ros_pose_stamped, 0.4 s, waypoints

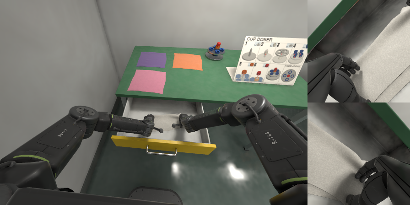R 558 -140 725, 3 0 -100, 100 0 3, 35, tips 13 16 104, 18 63 105, 3 63 105, -11 63 102, -23 65 91. L 534 56 727, 12 0 -99, -99 0 -12, 70, tips 13 2 105, 18 -81 106, 3 -81 105, -11 -81 102, -23 -81 90. Base. Head 5 50. Camera 130 6 1441, 64 6 -77, 9 -100 0
right_pose: {position: {x: 0.5575, y: -0.1398, z: 0.7246}, orientation: {x: 0.708, y: 0.706, z: 0.010, w: 0.013}}
right_gripper: {position: 0.0351}
right_thumb: {thumb_x: 0.0133, thumb_y: 0.0155, thumb_z: 0.1044}
right_index: {index_x: 0.0176, index_y: 0.0630, index_z: 0.1052}
right_middle: {middle_x: 0.0034, middle_y: 0.0635, middle_z: 0.1048}
right_ring: {ring_x: -0.0107, ring_y: 0.0634, ring_z: 0.1024}
right_little: {little_x: -0.0233, little_y: 0.0653, little_z: 0.0915}
left_pose: {position: {x: 0.5343, y: 0.0559, z: 0.7270}, orientation: {x: -0.705, y: 0.707, z: -0.043, w: 0.042}}
left_gripper: {position: 0.0700}
left_thumb: {thumb_x: 0.0130, thumb_y: 0.0019, thumb_z: 0.1046}
left_index: {index_x: 0.0177, index_y: -0.0806, index_z: 0.1055}
left_middle: {middle_x: 0.0030, middle_y: -0.0808, middle_z: 0.1051}
left_ring: {ring_x: -0.0108, ring_y: -0.0812, ring_z: 0.1025}
left_little: {little_x: -0.0230, little_y: -0.0806, little_z: 0.0895}
base: {forward: 0.0000, left: 0.0000, turn_left: 0.000}
head: {pan: 0.088, tilt: 0.873}

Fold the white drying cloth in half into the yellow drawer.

right_pose: {position: {x: 0.5576, y: -0.1406, z: 0.7327}, orientation: {x: 0.709, y: 0.706, z: 0.006, w: 0.009}}
right_gripper: {position: 0.0528}
right_thumb: {thumb_x: 0.0111, thumb_y: 0.0046, thumb_z: 0.1044}
right_index: {index_x: 0.0176, index_y: 0.0720, index_z: 0.1052}
right_middle: {middle_x: 0.0034, middle_y: 0.0725, middle_z: 0.1048}
right_ring: {ring_x: -0.0107, ring_y: 0.0724, ring_z: 0.1024}
right_little: {little_x: -0.0223, little_y: 0.0723, little_z: 0.0925}
left_pose: {position: {x: 0.5341, y: 0.0577, z: 0.7341}, orientation: {x: -0.705, y: 0.707, z: -0.043, w: 0.041}}
left_gripper: {position: 0.0606}
left_thumb: {thumb_x: 0.0130, thumb_y: -0.0031, thumb_z: 0.1045}
left_index: {index_x: 0.0177, index_y: -0.0766, index_z: 0.1055}
left_middle: {middle_x: 0.0030, middle_y: -0.0758, middle_z: 0.1051}
left_ring: {ring_x: -0.0108, ring_y: -0.0772, ring_z: 0.1025}
left_little: {little_x: -0.0230, little_y: -0.0756, little_z: 0.0915}
base: {forward: -0.0001, left: 0.0001, turn_left: 0.000}
